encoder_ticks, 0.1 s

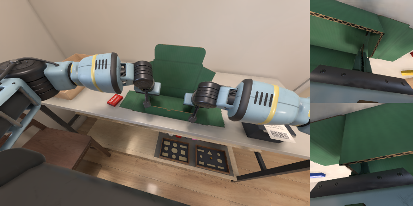R joints 121 27 -99 102 51 -74 82, 612 -94 24, 57 0 -82, -1 100 -1, 2. L joints 123 32 -95 102 62 -77 75, 606 128 45, 46 1 -89, -2 100 1, 3. Torso joints 310. Base. Camera 220 17 429, 65 15 -74, 22 -98 0
3425,2360,924,3210,2630,1205,2984,2,3444,2411,968,3206,2752,1169,2902,3,310,0,0,2048

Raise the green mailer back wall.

3421,2360,921,3215,2618,1212,2987,0,3441,2407,965,3201,2750,1171,2896,27,310,0,0,2048
